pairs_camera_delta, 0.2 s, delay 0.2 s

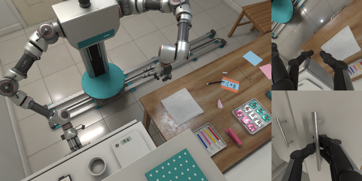R -347 367 1157, 44 90 -1, 22 -12 -97, 0, tips 0 -3 142, 23 -1 143, 0 8 146, -23 0 143. L 148 -69 1108, -1 49 87, 96 24 -13, 15, tips 0 17 145, 23 -103 129, 0 -16 147, -23 -102 129. Base. Camera 1857, 1 -49 -87

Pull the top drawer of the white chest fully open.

R: position x=-44 y=-72 z=+36 rotation rx=-0.2 ry=+0.0 rz=-0.1 thumb thumb_x=+0 thumb_y=+27 thumb_z=-20 index index_x=+0 index_y=-10 index_z=-6 middle middle_x=+0 middle_y=-20 middle_z=-10 ring ring_x=+0 ring_y=-11 ring_z=-6 | L: position x=+0 y=-2 z=+0 rotation rx=-0.1 ry=+0.1 rz=+0.0 grip=+1 thumb thumb_x=+0 thumb_y=+0 thumb_z=+0 index index_x=+0 index_y=-1 index_z=-1 middle middle_x=+0 middle_y=+0 middle_z=+0 ring ring_x=+0 ring_y=+0 ring_z=+0 | base forward=+0 left=+0 turn_left=+0.0
